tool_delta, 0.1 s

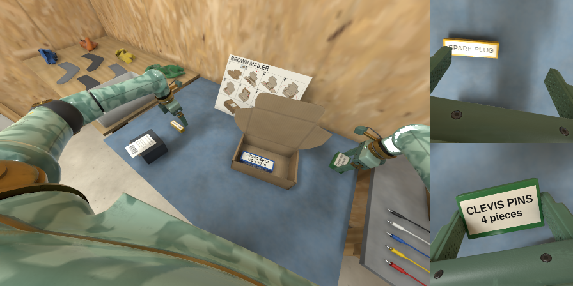R 527 524 289, -19 97 18, 69 -1 72, 84. L -177 486 515, 17 98 13, 66 -2 -75, 110. Base. Camera 599, 0 80 59, 100 0 0

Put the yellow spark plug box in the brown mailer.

R500500500500500500490 L484463507504499488500
